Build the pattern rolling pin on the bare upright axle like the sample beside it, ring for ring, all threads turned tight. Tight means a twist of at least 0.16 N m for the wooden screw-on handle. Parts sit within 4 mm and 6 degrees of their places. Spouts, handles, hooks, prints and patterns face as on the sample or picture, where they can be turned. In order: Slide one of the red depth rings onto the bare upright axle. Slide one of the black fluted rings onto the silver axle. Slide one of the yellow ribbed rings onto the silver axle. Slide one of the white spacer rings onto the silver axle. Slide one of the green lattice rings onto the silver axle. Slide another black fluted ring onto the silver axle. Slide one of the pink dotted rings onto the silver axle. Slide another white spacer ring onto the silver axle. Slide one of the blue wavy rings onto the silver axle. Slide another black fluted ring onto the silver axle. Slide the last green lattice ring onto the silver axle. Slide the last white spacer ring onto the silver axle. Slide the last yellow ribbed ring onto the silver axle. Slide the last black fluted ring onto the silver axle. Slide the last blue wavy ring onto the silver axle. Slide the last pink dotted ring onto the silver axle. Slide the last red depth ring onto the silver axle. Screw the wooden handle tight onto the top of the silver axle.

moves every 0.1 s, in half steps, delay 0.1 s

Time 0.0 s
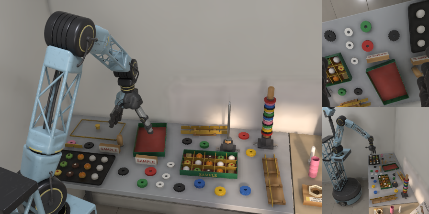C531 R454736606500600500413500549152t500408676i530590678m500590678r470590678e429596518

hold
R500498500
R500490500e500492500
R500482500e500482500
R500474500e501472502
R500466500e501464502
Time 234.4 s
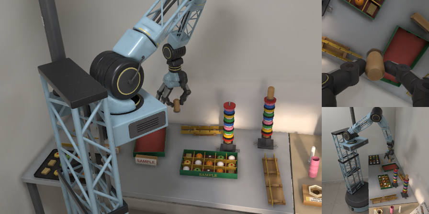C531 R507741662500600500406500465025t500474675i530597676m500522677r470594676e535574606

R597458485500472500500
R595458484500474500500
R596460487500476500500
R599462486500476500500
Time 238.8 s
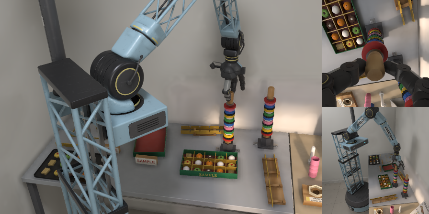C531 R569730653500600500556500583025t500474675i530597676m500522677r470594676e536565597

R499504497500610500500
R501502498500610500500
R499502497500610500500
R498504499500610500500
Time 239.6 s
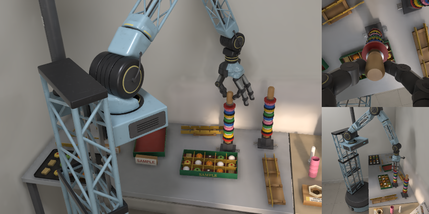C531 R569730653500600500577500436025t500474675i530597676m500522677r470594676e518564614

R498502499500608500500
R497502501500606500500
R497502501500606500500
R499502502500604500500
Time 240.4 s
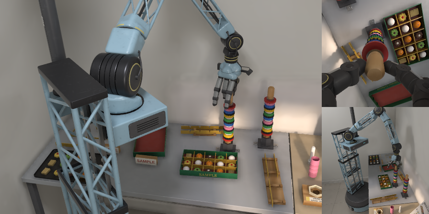C531 R568730653500600500437500422025t500474675i530597676m500522677r470594676e499571630

R500502500500532500500t500501500m500499500
R501502498500510500500t500499500m500501500
R501502498500504500500
Rt500499500
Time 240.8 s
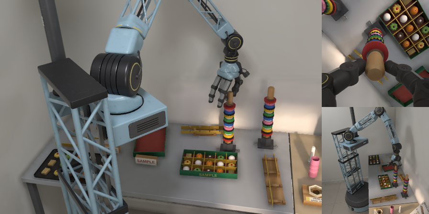C531 R569730653500600500421500439028t500473675i530597676m500524678r470594676e495573633

R498502499500498500500t500499500m500500499
R500500500500478500500t500497500m500502500
R500500500500448500500
R501500498500422500500m500502500
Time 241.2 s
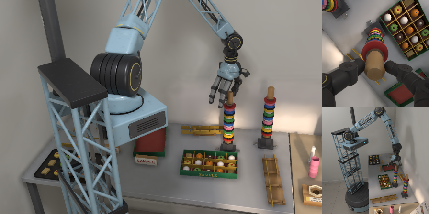C531 R568730653500600500428500431031t500471675i530597676m500525677r470594676e496573633

R501498498500406500500i500512493m500503500r500513493
R503498499500400500500i500520488r500520489e544478461
R502500501500398500500i500520487
R503500499500398500500i500514490r500514491
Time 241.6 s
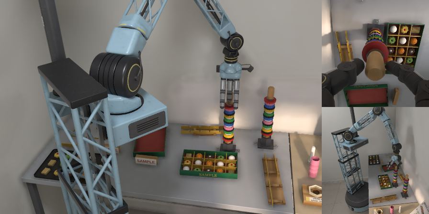C531 R569730653500600500491500400035t500469675i530612668m500528677r470608669e504569626

R501500498500396500500m500501501r500512491
R500498500500394500500i500508493r500510492
R500498500500394500500i500505496
R500500500500394500500i500504496r500503497
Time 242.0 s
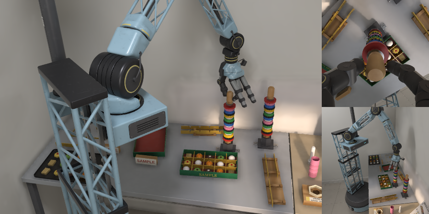C531 R569730653500600500558500418036t500469675i530621661m500529678r470621660e513565618

R501500498499394502500
R501500498499394502500r500501499
R502500501500394500500
R500500500500394500500
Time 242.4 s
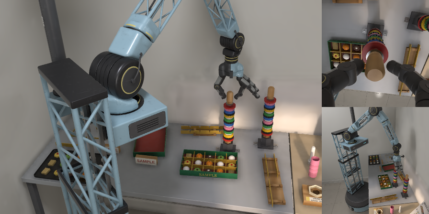C531 R569730653500600500600500497037t500469675i530624657m500529678r470624657e522564610

R500500500500394500500
R500500500499394502500e547504455
R500500500499394502500
R500500500500394500500
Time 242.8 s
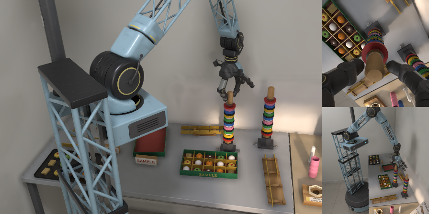C531 R569730653500600500571500571037t500469675i530625657m500529678r470625657e531564602

R498500499500394500500
R498500499499394502500
R501500498499394502500
R501500498500396500500
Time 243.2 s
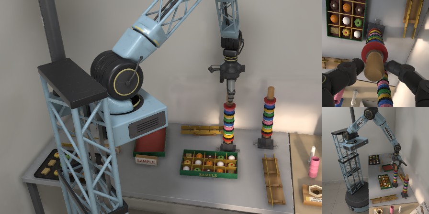C531 R569730653500600499496501600037t500469675i530625657m500529678r470625657e539566593

R498500499500398500500
R498502499500398500500
R500502500500400500500
R501500498499404502500
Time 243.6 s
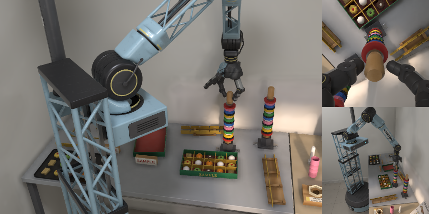C531 R569730653501600500433500574037t500469675i530625657m500529678r470625657e548570585

R498500499499406502500e539526458
R500500500500408500500
R501500498500410500500
R498500499500410500500
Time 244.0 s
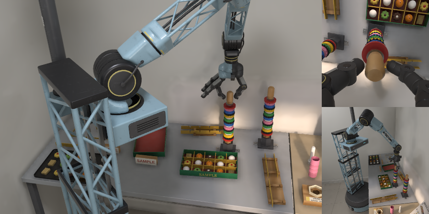C531 R569730653500600500400500502037t500469675i530625657m500529678r470625657e555575576

R498500499500412500500t500502501m500496500
R501502498500416500500t500504501m500494500e528528469
R503500499500432500500
R501500498500466500500t500505500m500494500
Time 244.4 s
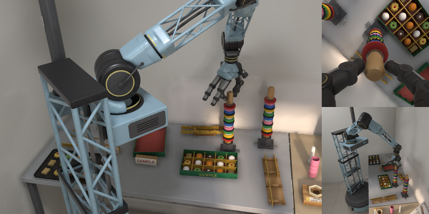C531 R569730653500600500419500441031t500471676i530625657m500525678r470625657e561581570

Rt500503500m500494500
R497500501500500500500t500505498i500499501m500493497r500499501
Rt500510496i500494505m500485494r500495504
Rt500516494i500493506m500478490r500493506
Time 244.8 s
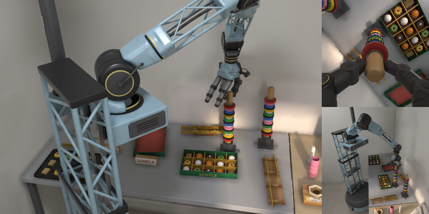C531 R568730653500600500425500434027t500473676i530624657m500523678r470624657e563582568

Ri500492506m500478491r500492506
Ri500492506r500492506
R500498500500514500500i500492506r500492506
R500500500500544500500i500492505r500492505
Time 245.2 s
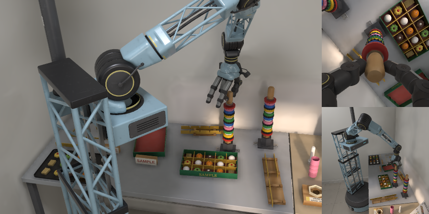C531 R569730653500600500424500435025t500474676i530615665m500522678r470615664e563582568

R500500500500570500500i500492505r500492505
R497498501500584500500i500492505r500492505
R500498500500588500500i500492505r500492504e475476526
R500498500500590500500i500492505r500492504
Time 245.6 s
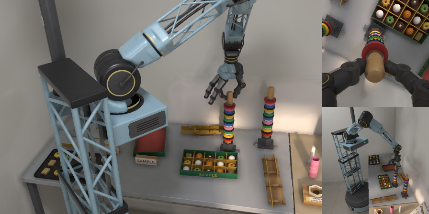C531 R568730653500600500401500483025t500474676i530605671m500522678r470606670e559578573

R499498502500592500500i500492504r500493504
R499498502500594500500
R499498502501596498500i500496502r500496503
R500498500501598498500
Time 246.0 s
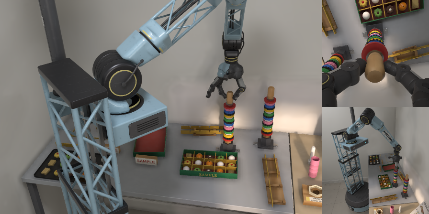C531 R568730653500600500414500552025t500474676i530597675m500522678r470598675e552573580

R500498500500600500500
R502498501500602500500e470484532
R502498501500604500500
R501498498500606500500
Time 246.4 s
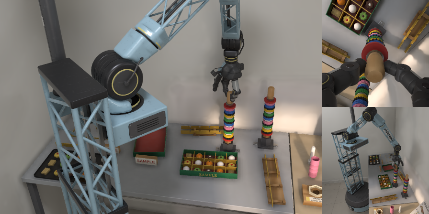C531 R569730653500600500465500594025t500474676i530595676m500522678r470596676e545568588

R501498498500606500500
R500498500500606500500
R501498498500606500500
R501498498500606500500
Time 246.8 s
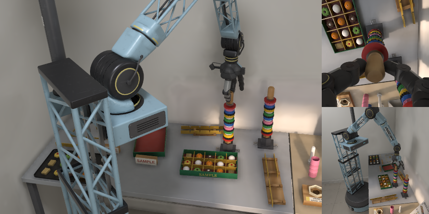C531 R569730653500600500544500590025t500474676i530595676m500522678r470596676e537566596

R499498497500606500500
R501498498500606500500
R500498500501606498500
R500498500499606497500
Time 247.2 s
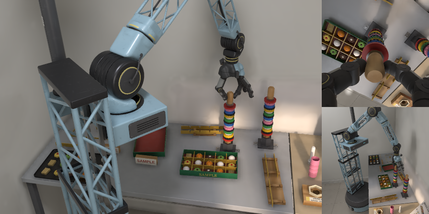C531 R569731653499600500598500519025t500474676i530595676m500522678r470596676e528564605

R498498499500606500500
R498498499500606500500
R499498497500606500500
R499498497500606500500
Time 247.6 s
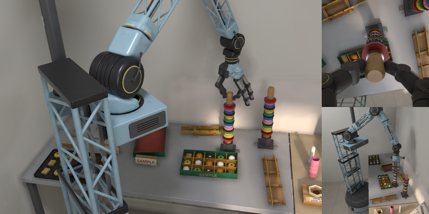C531 R569731653500600500581500442025t500474676i530595676m500522678r470596676e519565613

R498498499500606500500
R498498499500606500500
R498498499500606500500
R498498499498606499500e457514535
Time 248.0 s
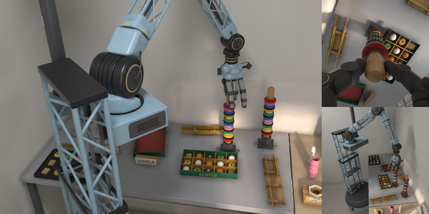C531 R569731653499600500513500401025t500474676i530595676m500522678r470596676e510567622

R498498499498604499500
R498498499500598500500
R499498502501590498500
R499498502501574498500t500510497m500485495r500499500
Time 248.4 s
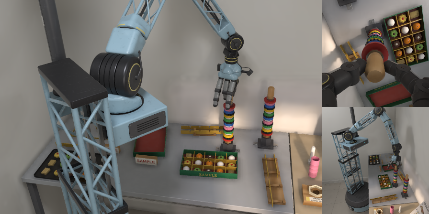C531 R569731653500600500440500420025t500474676i530595676m500522678r470596676e501570629

R498498499500542500500t500502499m500496499r500499500
R501498498500514500500t500499500m500501500r500501500
R501498498500504500500r500501500
Rt500499500m500501500
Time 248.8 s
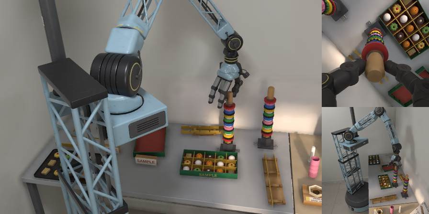C531 R569731653500600500420500439028t500473676i530595676m500524678r470596676e497573633

hold
R500500500500486500500t500496500m500503500
R501500498500456500500t500496500m500504500
R501500498500428500500
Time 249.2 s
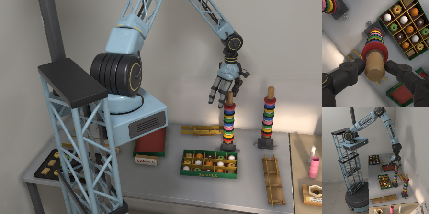C531 R568731653500600500426500433032t500470676i530595676m500526678r470596676e497572632

R501500498500410500500t500499500i500510495r500509495
R500500500500402500500i500517491r500516491
R502498501500400500500i500521487r500517490
R502498501500398500500i500518487r500516489
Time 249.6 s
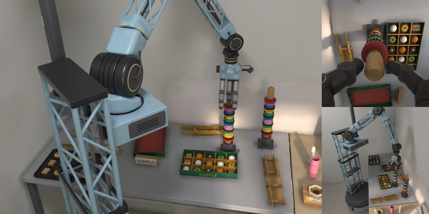C531 R569731653500600500485500401037t500468676i530608670m500528678r470607670e504569626

R501500498500396500500r500513490
R501500498500394500500i500509492r500510491
R500498500500394500500i500508493r500507494
R500498500500394500500i500505496
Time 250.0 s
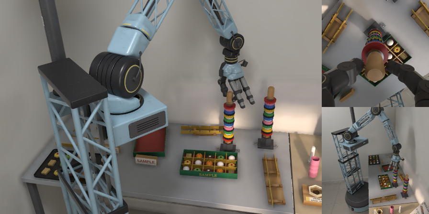C531 R569731653500600500561500421037t500468676i530619662m500529678r470622659e513566618

R500500500499394502500i500505496
R502500501499394502500i500504497
R502500501500394500500
R500500500500394500500
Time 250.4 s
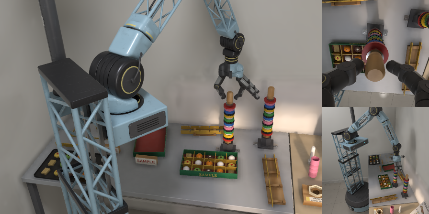C531 R569730653500600500600500491037t500468676i530623658m500529678r470625657e522564611

R498500499500394500500
R500500500500396500500
R500500500499396502500
R500500500499394502500
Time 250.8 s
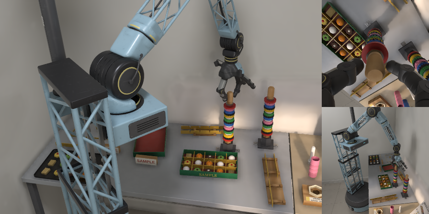C531 R569730653501600500575500566037t500468676i530625657m500529678r470625657e530564603

R498500499500394500500
R499500497500394500500e545512455
R498500499499394502500
R501500498499394502500
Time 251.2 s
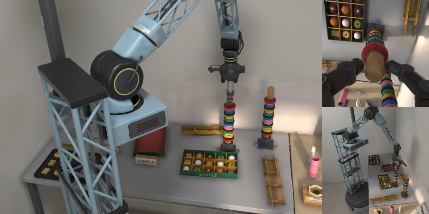C531 R568730653500600500503500600037t500468676i530625657m500529678r470625657e539566594

R500500500500396500500
R498500499500400500500
R498500499500402500500
R501500498500402500500
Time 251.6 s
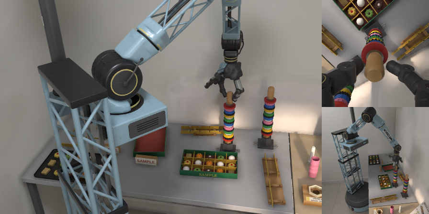C531 R568730653500600500431500573037t500468676i530625657m500529678r470625657e548570585

R500502500500404500500
R500502500500408500500
R500500500499410502500
R499500497499410502500e533530462
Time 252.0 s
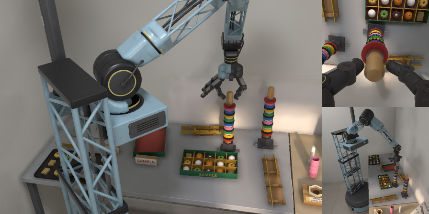C531 R568731653500600500400500509037t500468676i530625657m500529678r470625657e555575577

R501500498500412500500t500502500m500498500
R501500498500416500500t500505500m500494500
R500500500500424500500t500505500
R498502499500454500500t500505500m500494500
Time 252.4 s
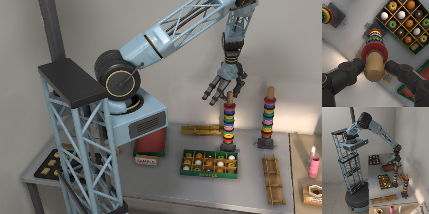C531 R569730653500600500416500446031t500471676i530625657m500525678r470625657e561580570

Rt500501500m500494500
R499498502500498500500t500503499i500499501m500494498r500499501
Rt500509497i500494505m500486495r500494505
Rt500515495i500493506m500479491r500493506
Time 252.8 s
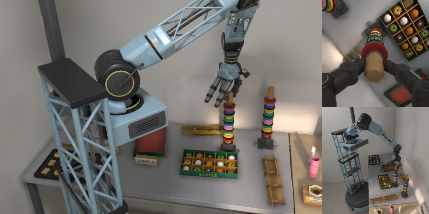C531 R568730653500600500424500434027t500472676i530624657m500522679r470624657e562582568

R501500498t500515495i500492506m500479491r500492506
R498500499500506500500t500516495i500492506m500478491r500492506
R498498499500534500500i500492506r500492506e495492506
R500498500500566500500i500492505r500492505
